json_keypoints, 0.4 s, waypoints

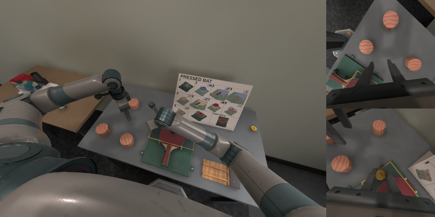R 470 180 928, 32 33 -89, 72 -69 0, 35. L 445 338 988, 0 -1 -100, 69 72 -1, 51. Base. Camera 126 24 1564, 59 18 -79, 29 -96 0
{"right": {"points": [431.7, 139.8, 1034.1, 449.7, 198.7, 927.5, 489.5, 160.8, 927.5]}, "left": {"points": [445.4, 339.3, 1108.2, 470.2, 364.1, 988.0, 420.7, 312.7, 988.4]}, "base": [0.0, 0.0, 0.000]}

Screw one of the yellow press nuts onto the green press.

{"right": {"points": [431.1, 139.5, 1020.7, 452.6, 195.0, 914.1, 485.3, 163.9, 914.1]}, "left": {"points": [445.4, 339.2, 1108.2, 470.2, 364.2, 988.0, 420.7, 312.8, 988.3]}, "base": [0.2, 0.2, 0.000]}
